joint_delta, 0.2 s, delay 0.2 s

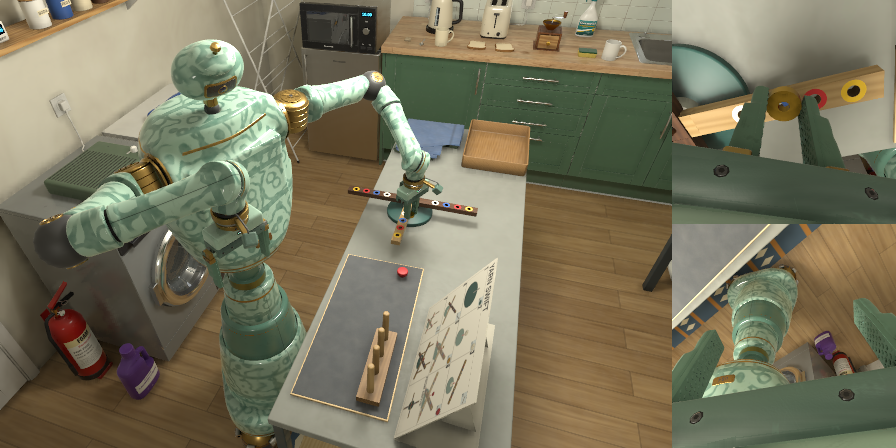R joints 119 48 -93 113 -109 123 -157, 370 -225 442, 0 0 -100, 0 -100 0, 110. L joints 81 86 -111 106 99 -70 39, 306 472 120, -1 1 -100, -5 -100 -1, 27. Torso joints 467. Base. Camera 994 -567 1127, -54 53 -65, 72 69 -3

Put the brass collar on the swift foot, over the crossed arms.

R506499500497501505496500 L491607512427567512423473 T496 B500500500
